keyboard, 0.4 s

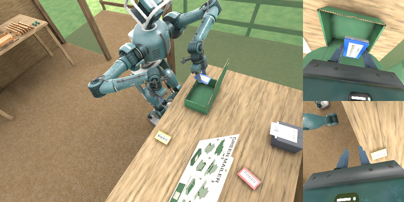R -83 791 581, 1 100 0, 71 -1 -70, 30. L 188 761 695, 24 96 -14, 56 -2 83, 55. Base. Camera 1744, -13 80 58, 99 16 0

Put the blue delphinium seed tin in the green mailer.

L> a10 f51 s63 i1 q2 j1 x8
